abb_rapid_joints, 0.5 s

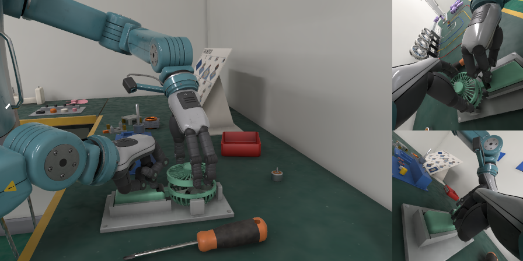R joints 1 29 -35 123 23 -33 -3, 382 -36 48, 35 37 -86, 60 62 51, 0, tips 21 44 80, 17 49 125, 6 44 74. L joints 76 22 -92 94 70 -45 -1, 449 -31 67, 1 0 -100, -27 96 0, 77, tips 15 -1 126, 25 -93 126, 6 -93 125. Torso joints 316. Base. Camera 374 -543 278, 16 95 -26, 98 -17 -3
T_ROB_R: MoveAbsJ [0.9,28.7,-35.3,122.9,22.9,-32.6,-3.2], vmax, fine, tool0;
T_ROB_R: g_MoveTo 0.0;
T_ROB_R: Set_thumb [21.2,43.7,80.4];
T_ROB_R: Set_index [17.1,48.8,124.8];
T_ROB_R: Set_middle [6.1,43.6,74.3];
T_ROB_L: MoveAbsJ [75.8,22.5,-91.9,94.3,70.1,-44.7,-1.2], vmax, fine, tool0;
T_ROB_L: g_MoveTo 77.3;
T_ROB_L: Set_thumb [15.3,-0.9,126.0];
T_ROB_L: Set_index [24.8,-92.9,125.6];
T_ROB_L: Set_middle [6.0,-93.5,125.1];
Set_torso [316.5];
Set_base [0.0,0.0,0.0];

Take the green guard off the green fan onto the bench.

T_ROB_R: MoveAbsJ [1.1,28.3,-36.1,120.3,22.7,-32.8,-3.8], vmax, fine, tool0;
T_ROB_R: Set_thumb [21.1,43.7,80.4];
T_ROB_R: Set_index [18.8,39.1,121.2];
T_ROB_R: Set_middle [6.4,43.4,74.6];
T_ROB_L: MoveAbsJ [76.2,22.4,-91.6,94.1,70.9,-45.1,-1.6], vmax, fine, tool0;
T_ROB_L: g_MoveTo 62.4;
T_ROB_L: Set_thumb [18.2,-53.0,117.9];
T_ROB_L: Set_index [22.2,-63.1,123.6];
T_ROB_L: Set_middle [5.9,-65.8,120.1];
Set_torso [315.5];
Set_base [-0.1,-0.3,0.0];
